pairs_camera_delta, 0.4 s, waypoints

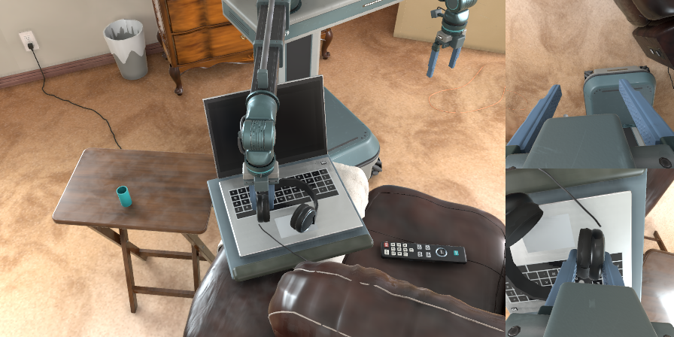R 25 89 1226, 5 67 74, -100 5 2, 30. L 595 -316 1556, 5 67 74, -88 38 -29, 80. Camera 1734, -5 -67 -74

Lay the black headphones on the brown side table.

R: position x=-30 y=-6 z=+8 rotation rx=+1.3 ry=+15.6 rz=+17.0 grip=-30 | L: position x=+0 y=+0 z=+0
